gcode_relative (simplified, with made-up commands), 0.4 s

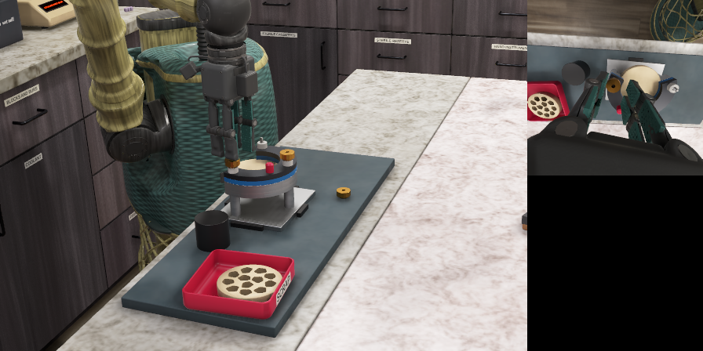R 772 -159 1180, 0 0 -100, -56 83 0, 33. Camera 2058 -535 1700, -87 29 -40, 34 94 -5

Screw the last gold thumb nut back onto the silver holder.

G91 G1 X0.0 Y57.1 Z11.6 A0.0 B-0.1 C44.5 S40.2
